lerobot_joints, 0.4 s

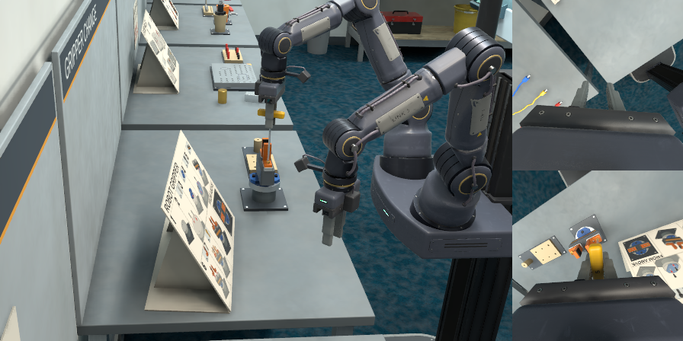R joints -12 30 14 84 -26 76 -125, 484 -105 269, 0 0 -100, 37 93 0, 17. L joints 7 14 -14 100 -17 60 -55, 410 382 205, 0 -1 -100, -68 -74 1, 32. Torso joints 579. Base. Camera 734 1535 921, -12 -89 -43, -99 11 5
{"right_j1.pos": -11.5, "right_j2.pos": 30.2, "right_j3.pos": 14.1, "right_j4.pos": 84.3, "right_j5.pos": -26.1, "right_j6.pos": 76.5, "right_j7.pos": -125.4, "right_grip.pos": 15, "left_j1.pos": 7.4, "left_j2.pos": 14.4, "left_j3.pos": -13.8, "left_j4.pos": 99.8, "left_j5.pos": -17.3, "left_j6.pos": 60.2, "left_j7.pos": -55.4, "left_grip.pos": 30, "t1.pos": 579.3, "forward.pos": 0.0, "left.pos": 0.0, "turn_left.pos": 0.0}

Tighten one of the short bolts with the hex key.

{"right_j1.pos": -10.9, "right_j2.pos": 30.3, "right_j3.pos": 14.5, "right_j4.pos": 85.4, "right_j5.pos": -26.5, "right_j6.pos": 75.1, "right_j7.pos": -127.6, "right_grip.pos": 0, "left_j1.pos": 7.4, "left_j2.pos": 14.4, "left_j3.pos": -13.8, "left_j4.pos": 99.8, "left_j5.pos": -17.3, "left_j6.pos": 60.2, "left_j7.pos": -55.4, "left_grip.pos": 30, "t1.pos": 579.3, "forward.pos": 0.0, "left.pos": 0.1, "turn_left.pos": 0.0}
